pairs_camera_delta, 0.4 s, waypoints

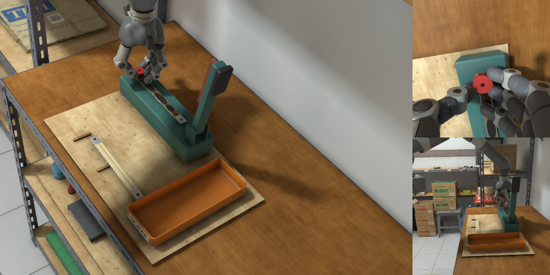R -177 -177 1512, -11 69 71, 90 -23 37, 16, tips 0 -19 175, 30 17 177, 0 20 178, -30 10 175. Base. Camera 1086, 11 -69 -72

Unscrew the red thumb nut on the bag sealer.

position x=+6 y=-6 z=+6 rotation rx=+5.9 ry=-35.0 rz=-36.1 grip=-15 thumb thumb_x=+0 thumb_y=+9 thumb_z=-3 index index_x=+0 index_y=-7 index_z=-2 middle middle_x=+0 middle_y=-11 middle_z=-3 ring ring_x=+0 ring_y=+1 ring_z=+0 | base forward=+0 left=+0 turn_left=+0.0
